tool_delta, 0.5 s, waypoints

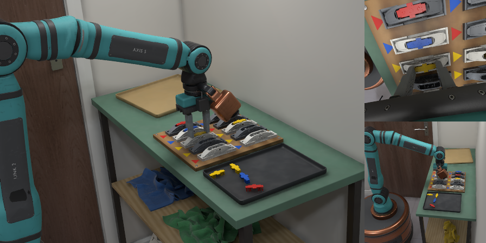R -13 713 1535, 0 100 0, 87 0 49, 43. Camera 761, -4 40 91, 100 9 0

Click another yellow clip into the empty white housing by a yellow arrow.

R500500496500500500490
